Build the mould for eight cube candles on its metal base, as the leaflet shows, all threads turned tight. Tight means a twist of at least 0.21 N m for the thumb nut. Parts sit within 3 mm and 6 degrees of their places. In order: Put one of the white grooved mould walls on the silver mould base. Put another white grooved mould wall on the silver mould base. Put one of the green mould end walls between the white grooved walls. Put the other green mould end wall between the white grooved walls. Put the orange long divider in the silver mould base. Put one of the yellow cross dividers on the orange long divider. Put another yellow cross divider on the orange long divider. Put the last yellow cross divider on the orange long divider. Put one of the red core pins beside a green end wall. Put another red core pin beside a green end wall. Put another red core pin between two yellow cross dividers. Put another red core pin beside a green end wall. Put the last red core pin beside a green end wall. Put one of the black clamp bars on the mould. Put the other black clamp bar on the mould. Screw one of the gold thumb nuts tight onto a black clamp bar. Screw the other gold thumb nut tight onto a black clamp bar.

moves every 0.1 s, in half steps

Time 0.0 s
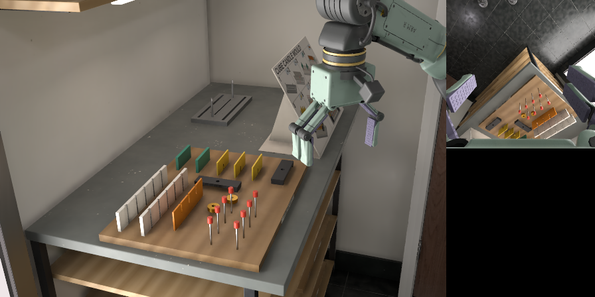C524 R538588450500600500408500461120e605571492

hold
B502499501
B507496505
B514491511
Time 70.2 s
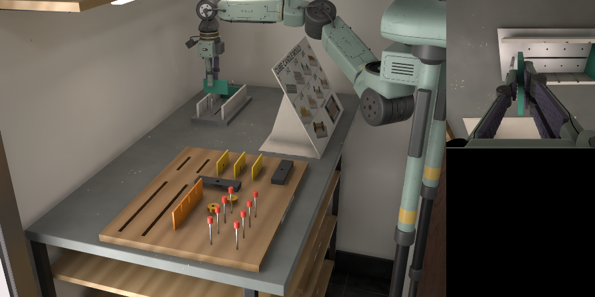C524 R482632692500600501536499593007e568578668

hold
hold
hold
hold
R495516503
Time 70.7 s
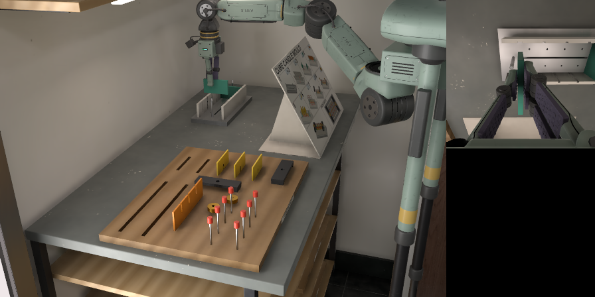C524 R482632692500600501536499593007e568577667

R487530506e488528513
R485534505e487534515
R488526504e490528512
R495512503
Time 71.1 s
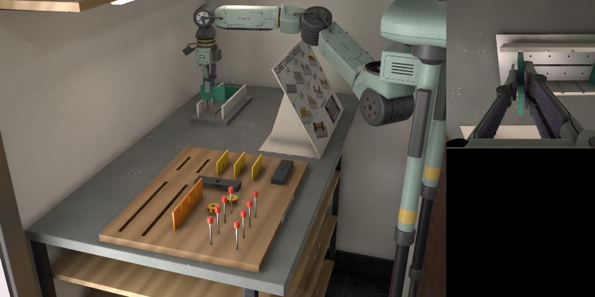C524 R479638693501600501536499593007e566583670

hold
hold
R502500499
hold
R500500500
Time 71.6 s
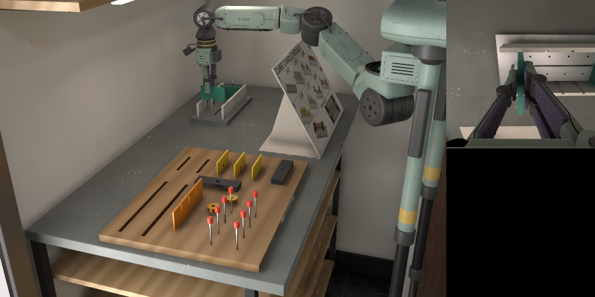C524 R479638693500600501536499593007e566583670

R500502500
R502504499e502512508
R502506499498500501500e504516512
R500508500e503516510
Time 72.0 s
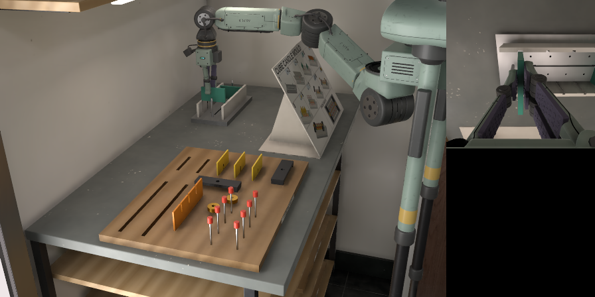C524 R479639693500600501536499593007e567585671

R498508501e499514507
R500508500e499512507
R500506500e500508504
hold
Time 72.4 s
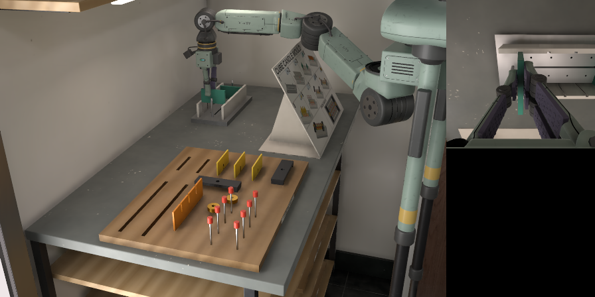C524 R479641693500600501536499593007e567588673

hold
hold
Re498492496
Re498476487
Re497466481
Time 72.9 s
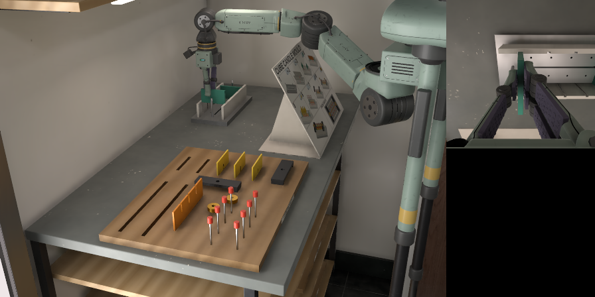C524 R479641693500600501536499593007e567586671

Re496464478
Re493466477
Re495472480
hold
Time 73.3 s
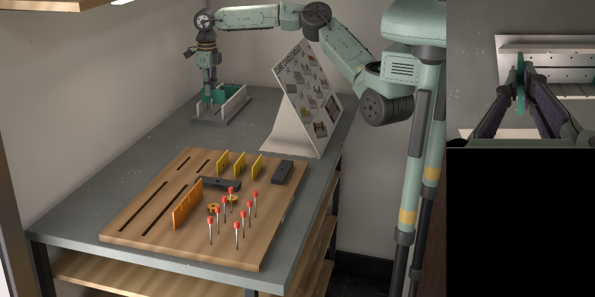C524 R479641693500600501536499593007e566579667

hold
hold
R500522500
R500544500e505528520
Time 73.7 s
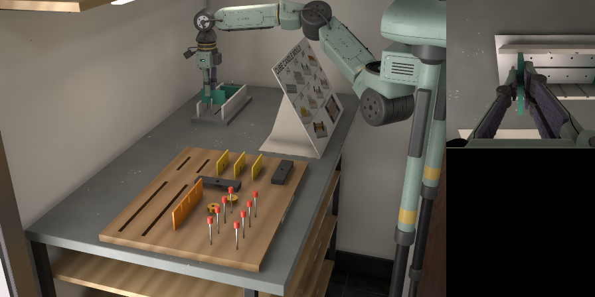C524 R479642693500600501536499593007e566579667

R500554500e507540528
R500550500e506538526
R502530499e503520514
Re501508506
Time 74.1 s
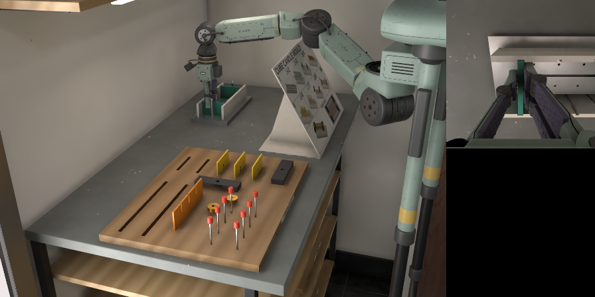C524 R479652693500600501536499593007e567586672

hold
hold
R498500501500498500510
R500500500500498500509
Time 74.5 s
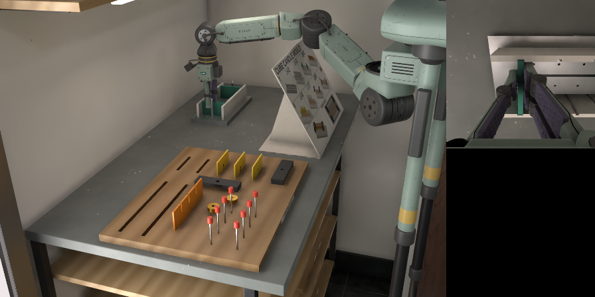C524 R479652693500600501536499593007e567586672

R500500500500500500500
R500500500
hold
hold
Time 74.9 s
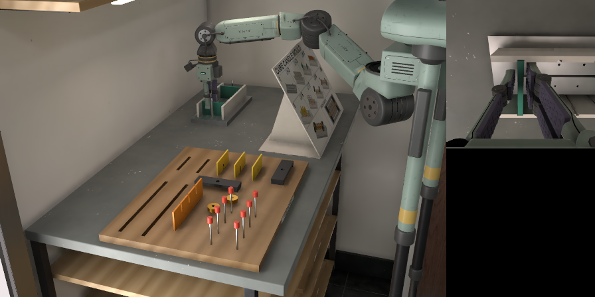C524 R479652693500600500536499593016e567586672

hold
R500482500e501502502
R500462500e501502502
R500444500e499506503
